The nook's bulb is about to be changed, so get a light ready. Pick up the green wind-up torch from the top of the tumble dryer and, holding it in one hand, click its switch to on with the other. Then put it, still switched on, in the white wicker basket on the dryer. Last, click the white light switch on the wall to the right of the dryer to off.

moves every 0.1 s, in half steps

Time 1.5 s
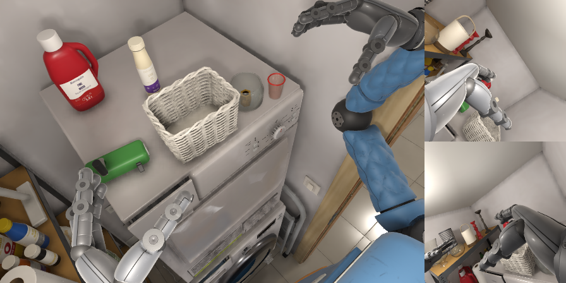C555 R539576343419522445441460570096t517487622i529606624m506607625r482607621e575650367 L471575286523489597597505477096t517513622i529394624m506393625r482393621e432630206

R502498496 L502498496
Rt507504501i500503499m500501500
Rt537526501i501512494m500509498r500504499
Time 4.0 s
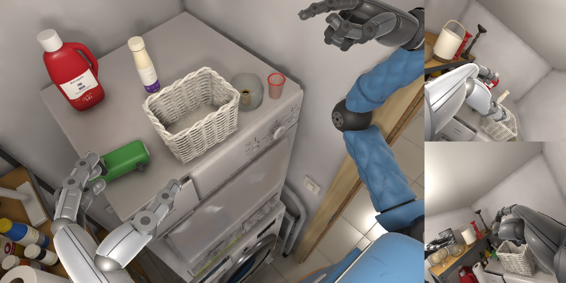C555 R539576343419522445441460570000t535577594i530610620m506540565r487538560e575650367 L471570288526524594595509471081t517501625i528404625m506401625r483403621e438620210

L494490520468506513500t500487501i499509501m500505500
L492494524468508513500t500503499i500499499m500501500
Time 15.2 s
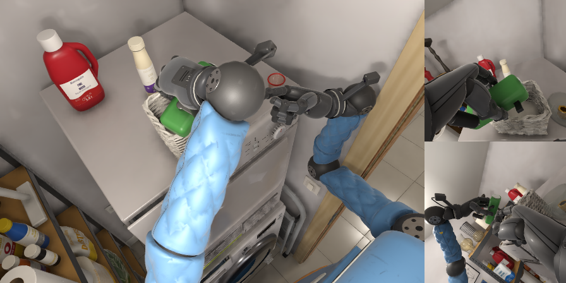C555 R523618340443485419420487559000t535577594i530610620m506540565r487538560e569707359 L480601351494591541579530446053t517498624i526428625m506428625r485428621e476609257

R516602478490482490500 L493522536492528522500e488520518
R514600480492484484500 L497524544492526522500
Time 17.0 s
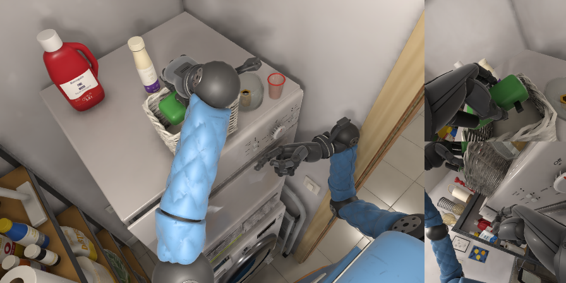C555 R528666333454496411412517545000t535577594i530610620m506540565r487538560e588737339 L477618367493595531564528429053t517498624i526428625m506428625r485428621e478618269

R502598486508496474500e545528467 L496546496490492488500
R502598488512496472500e546522471 L498548496490492490500
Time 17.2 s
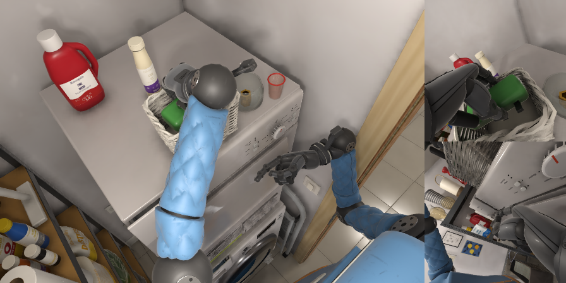C555 R528678332456502410413525544000t535577594i530610620m506540565r487538560e593741335 L477624368496596526568522430053t517498624i526428625m506428625r485428621e477620270

R502596488514496474500 L498546496490494492500
R500598490516498474500e568506485 L500546494490496494500
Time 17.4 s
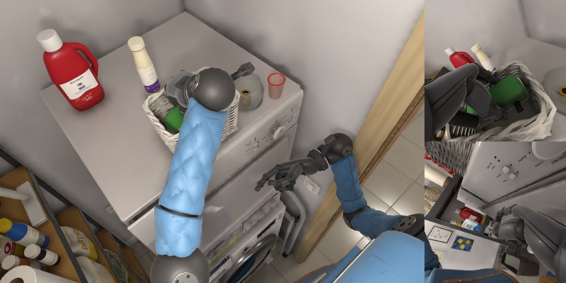C555 R528689331458511410416531543000t535577594i530610620m506540565r487538560e599742332 L477629368499597523570517431053t517498624i526428625m506428625r485428621e476622271

R500598492516500472500e570500491 L500542494490498496500
R500596494518500474500 L502538494490498500500
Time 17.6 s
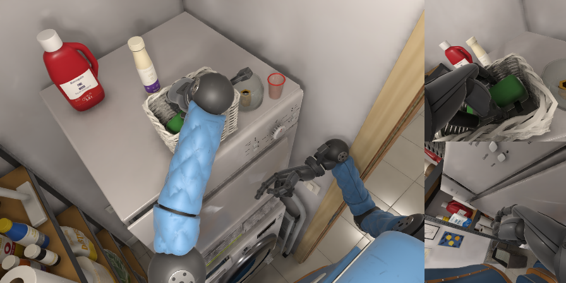C555 R528701330460520411419538545000t535577594i530610620m506540565r487538560e607743330 L477635368500598519571513431053t517498624i526428625m506428625r485428621e475624272

R500596494520500474500 L502534494492500502500
R498594496522500474500 L502528494492500502500
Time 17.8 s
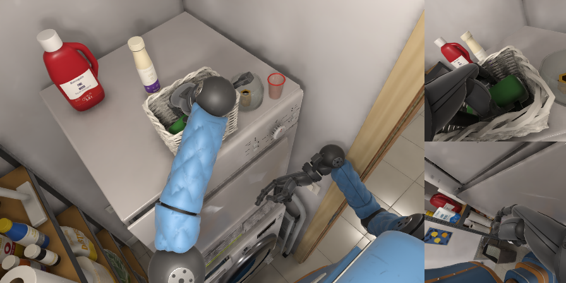C555 R529709330462528412422541547000t535577594i530610620m506540565r487538560e612743328 L477638368499599516571512431053t517498624i526428625m506428625r485428621e474625272

R498582496520500478500 L500522494494500502500
R500560496516502484500 L502516494496500502500
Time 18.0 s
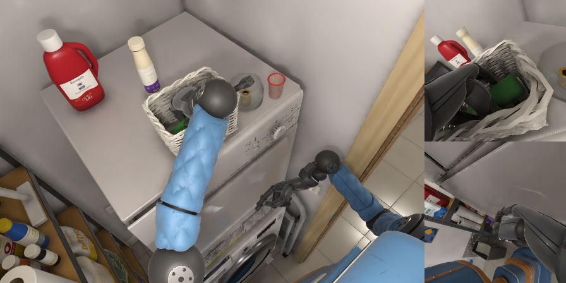C555 R528720330465538414426545550000t535577594i530610620m506540565r487538560e615743327 L477641368499599514571510431053t517498624i526428625m506428625r485428621e474626273

R500538496510502490500e504502492 L500510494496500502500
R500514496
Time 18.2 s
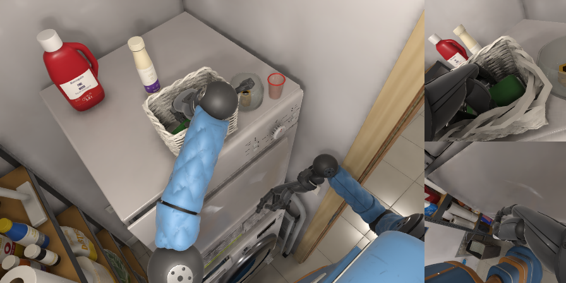C555 R529727330467544417429546553000t535577594i530610620m506540565r487538560e616743326 L477643368498599512571510430053t517498624i526428625m506428625r485428621e474626273

L500498494
R500496496502500500500
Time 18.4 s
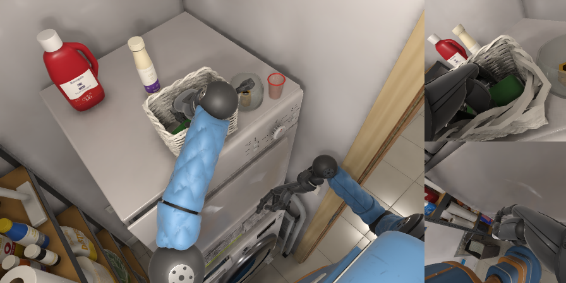C555 R529728330467545417429546553000t535577594i530610620m506540565r487538560e616743326 L477644368498599511571510430053t517498624i526428625m506428625r485428621e474626274

hold
R500506496502500498500 L500498494t501474499i499514497m500508498r500503499
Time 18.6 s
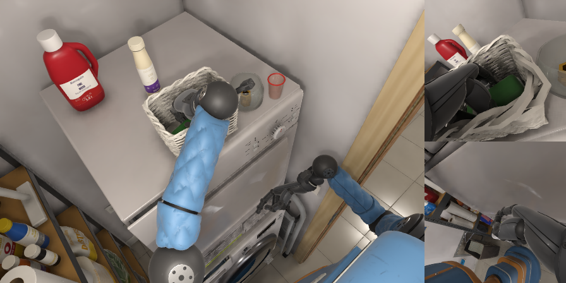C555 R529728330467546417429546554000t535577594i530610620m506540565r487538560e616743326 L477644368498599511571510430053t517498624i526428625m506428625r485428621e474626274

R500524496506500492500 Lt500498500i500501500m500501500r500501500
R500546496514500486500 L500492494502500498500t500501500i500499500m500499500r500499500
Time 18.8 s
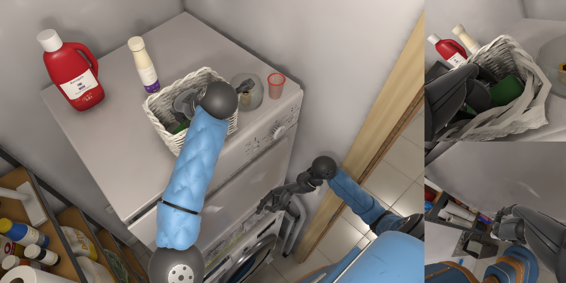C555 R529731330469548418430547554000t535577594i530610620m506540565r487538560e617743326 L477644368498599511571510430055t517499624i526428625m506428625r485428621e474626274

R500570498520502482500 L498478494506500498500t500501500i500498500m500498500r500498500
R500584500524502480500 L496462494508500498500t500501500i500498500m500498500r500497500
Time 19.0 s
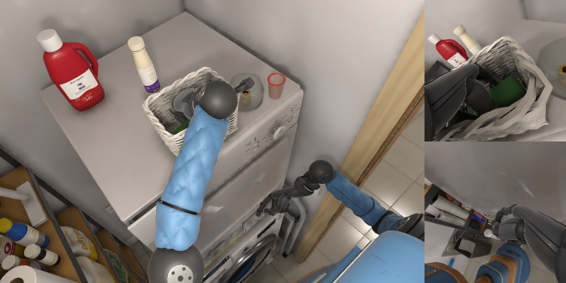C555 R529736331471554421433547557000t535577594i530610620m506540565r487538560e618743325 L477643368498599512571510430058t517501623i526427625m506427625r485427621e473626273

R500588502528502478500 L498450492510500498500t500501500i500498500m500497500r500497500
R500586504530502479500 L498444494512502498500t500505500i501490500m500490500r499490500
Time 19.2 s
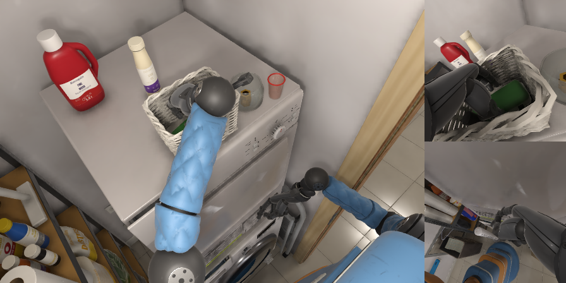C555 R529747331475563427437547562000t535577594i530610620m506540565r487538560e620743324 L477638368499599516571511431060t517502623i526425625m506426625r485425621e474624272

R502584504530502479500 L498440494514504502500t500503500i501486499m500485499r499486500
R504580506530502479500 L500434492514506506500t500500501m500488499
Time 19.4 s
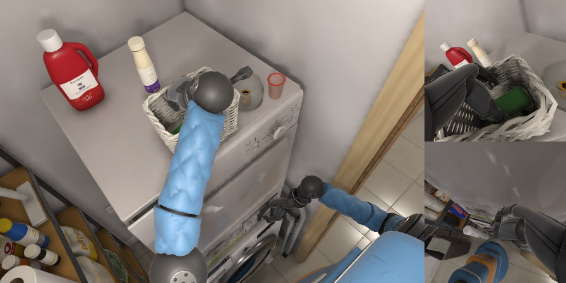C555 R529760333482575436443544569000t535577594i530610620m506540565r487538560e621743323 L477630368499598522570516430071t517505623i527417625m506417625r484417621e475622271

R504576506532504481500 L502430492514508512500t500496500
R506572508532504481500 L506430490514510518500t500495500i500498500
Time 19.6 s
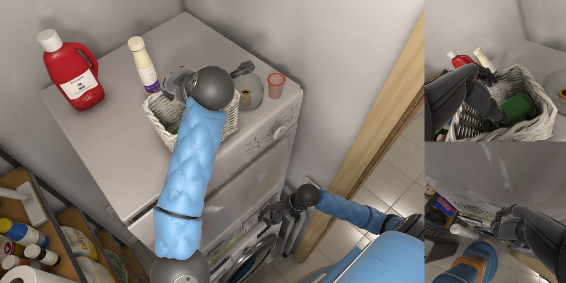C555 R530769334487583446447540574000t535577594i530610620m506540565r487538560e622743321 L477623368496596527567522429076t517504624i527412624m506411624r484412621e477620270

R508568508532504481500 L508430490514512522500t500495500
R508566508534504483500 L512430480514512520500t500496500
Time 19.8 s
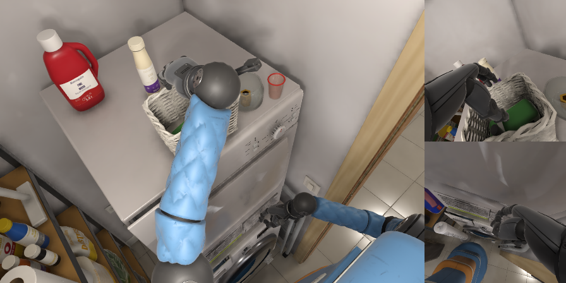C555 R531775336491588454449536578000t535577594i530610620m506540565r487538560e622744320 L477617367491595531563529428073t517501624i527411624m506411624r484411621e478617268

R508562510534504485500 L517434462512508516500t500496500
R510558510532506485500 L517440444514506510500t500496500
